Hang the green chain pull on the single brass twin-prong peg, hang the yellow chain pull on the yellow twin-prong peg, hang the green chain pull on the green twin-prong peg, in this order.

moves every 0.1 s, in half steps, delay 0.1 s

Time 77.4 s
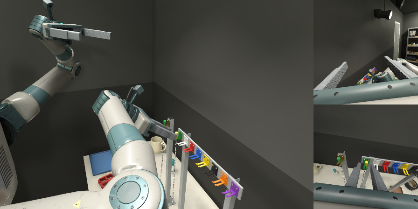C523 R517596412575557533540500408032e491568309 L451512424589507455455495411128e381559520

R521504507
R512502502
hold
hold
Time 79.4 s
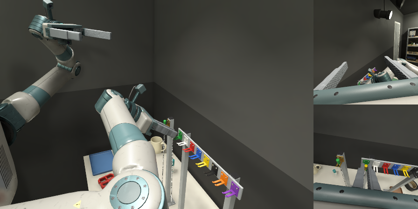C523 R515595411575557533540500408010e491568309 L451512424589507454455495411128e381559520

R480498461e499494472
R490498445
R502498429499500502500
R517498417
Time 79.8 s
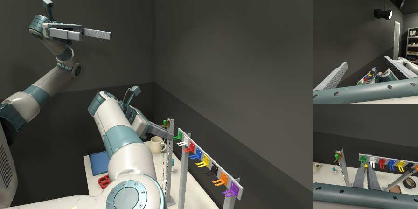C523 R513595404575557533540500408010e491567302 L451512425589507454455495411128e381559520

R528498410
R533498408
R535498406e488514402
R537498409499502502500e485508399
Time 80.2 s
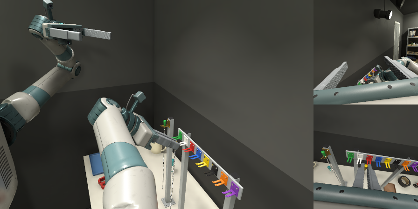C523 R518595390575557533540500408010e490569287 L451512424589507454455495411128e381559520

R536498411
R532498416
R527498429
R522498444
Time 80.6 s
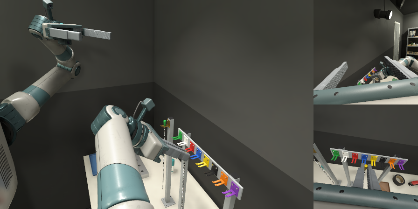C523 R524595376575558532539500408010e487571272 L451512424589507454455496411128e381559520

R512498466
R505498480
hold
hold
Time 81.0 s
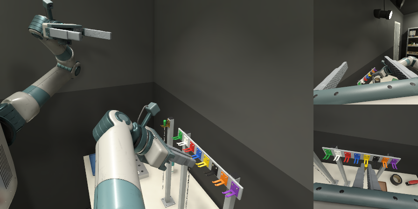C523 R526595372575558532539500408010e486572268 L451512424589507454455495411128e381559520

hold
hold
hold
hold
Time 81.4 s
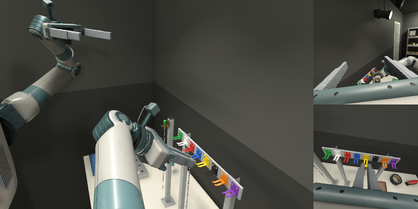C523 R526595372575558532539500408010e486572268 L451512424589507454455495411128e381559520

hold
hold
hold
hold
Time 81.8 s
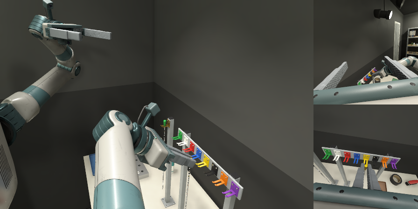C523 R526595372575558532539500408010e486572268 L451512424589507454455495411128e381559520

hold
R502498501
R506498502
R513498507
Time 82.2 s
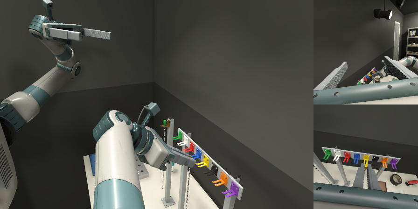C523 R527595372575558532539500408010e486572268 L451512424589507454455496411128e381559520

R519498507
R524498509
R528498510
R529500513
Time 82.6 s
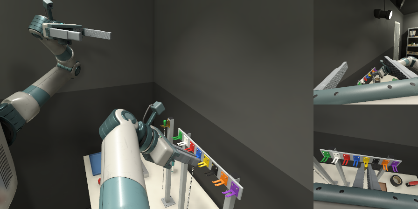C523 R530595374575559532539500408010e486572270 L451512424589507455455495411128e381559520

R528500512
R524504511
R519508507
R511510504
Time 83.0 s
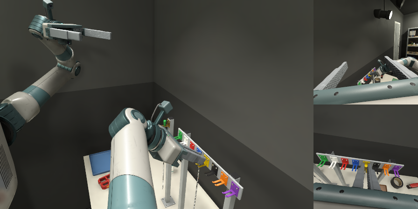C523 R535595376575558532539500408010e487573272 L451512424589507455455495411128e381559520

R504508499
R499504497
R497502497500498500522
hold
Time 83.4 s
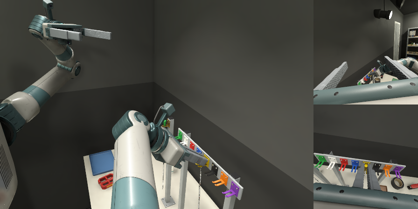C523 R536597376575558532539500408018e487574272 L451512424589507454455496411128e381559520

hold
hold
hold
hold
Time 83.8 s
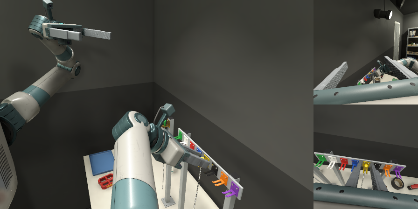C523 R536597376574558532540500408032e487575271 L451512424589507454455496411128e381559520

hold
R489494494e498492499
R480492491e497490497
R463486485e494486492
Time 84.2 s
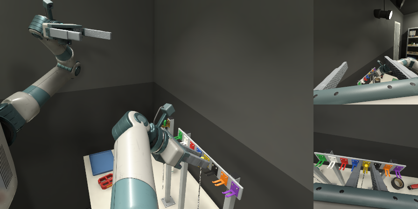C523 R535596376574558532540500408032e487574271 L451512424589507454455495411128e381559520

R448484486e496486494
R440484506e503486516
R438486537501500498500e511480546
R439492576
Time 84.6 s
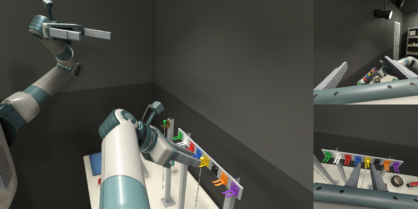C523 R526594376575558533540500408032e487571272 L451511424589507454455496411128e381559520

R439494606501500498500
R438496627
R438496633501500498500e517482650
R438498633e507482653
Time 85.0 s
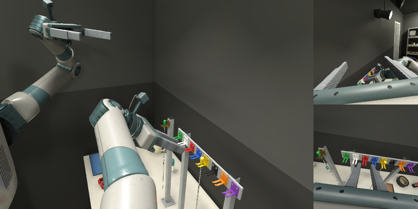C523 R517594395575557533540500408032e491568293 L451512425589507455455495411128e381559520

R438496633e498484654
R439496631503500497500e489484649
R439496631e483488645
R445498618
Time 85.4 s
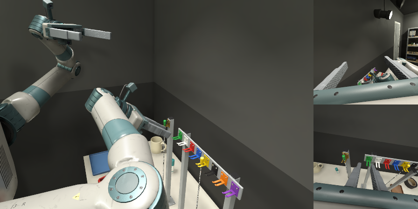C523 R507594417576556533540500408032e489565317 L451512424589507455455495411128e381559520

R452498600
R467498569
R480496539501498498500
R490498518
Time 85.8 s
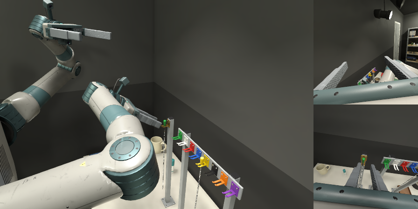C523 R501594431576556533540500408032e486564332 L451512425589507455455495411128e382559520

hold
R496498499
hold
hold
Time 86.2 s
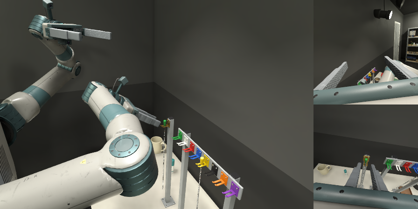C523 R501594432576556534540500409032e486564333 L451512424589507454455496411128e382559520

hold
hold
hold
hold
R503500499
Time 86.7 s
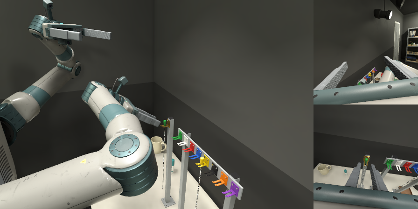C523 R501594432576556534541500409032e486564333 L451512424589507455455495411128e382559520

R510502501500502500500
R521504505
R530508511
R538510513
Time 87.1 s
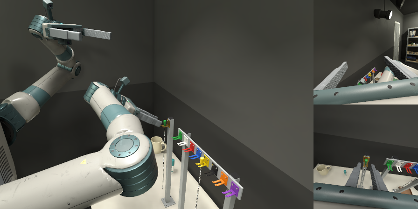C523 R503594433576556533540500408032e486565333 L451512424589507455455495411128e382559520

R538512513
R532508511
R523506508
hold
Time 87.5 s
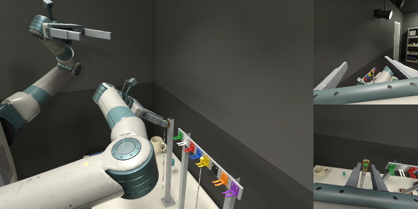C523 R509596436576556533540500408032e486567334 L451512424589507455455495411128e382559520

hold
hold
hold
R499498496502500501468
hold
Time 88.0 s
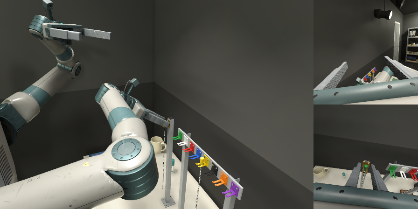C523 R510597436576556533540500408028e486567334 L451512424589507454455496411128e382559520

hold
hold
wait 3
R497492497
R493488495
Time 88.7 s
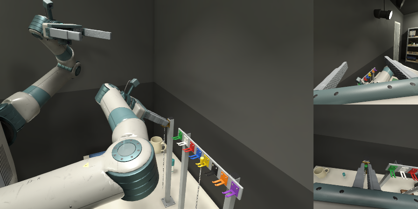C523 R510597436576556533540501408010e486567333 L451512424589507454455495411128e382559520

R487484493
R482486491
R477490488
R471494485
